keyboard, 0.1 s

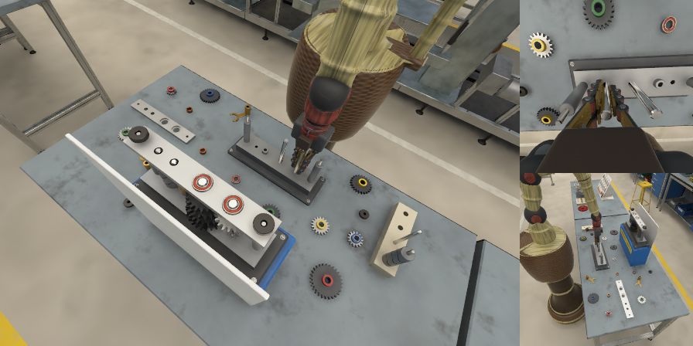R 166 587 388, 0 100 0, -81 0 58, 13. Base. Camera 675, 7 86 51, 100 -8 0

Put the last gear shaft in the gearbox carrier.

> f1 z15
